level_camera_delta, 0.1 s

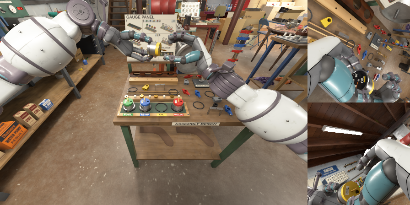R 67 147 480, -97 0 26, 23 -51 83, 70, tips 21 13 153, 30 103 155, 6 103 154. L -21 152 502, 96 3 -29, -12 -88 -46, 50, tips 22 -22 153, 30 -92 155, 6 -92 154. Base. Head 0 43. Camera 448, 0 68 73, 100 0 0

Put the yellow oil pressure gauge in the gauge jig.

R500501500500500500499t500500500i500500500m500499500 L497497496495496499486t502478496i500513498m500508498 B500500500
